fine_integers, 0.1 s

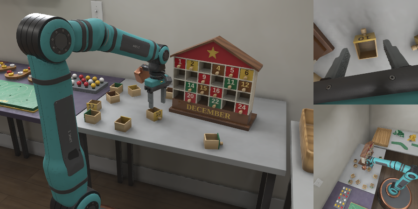R 561 -29 85, 0 -1 -100, -98 21 0, 67. Base. Camera -515 -685 671, 77 47 -43, 52 -85 1
56106,-2863,8509,19689,-24360,122,6712,0,0,0

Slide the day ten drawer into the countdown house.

55642,-4502,7859,20965,-25943,-2890,3012,-7,-17,1
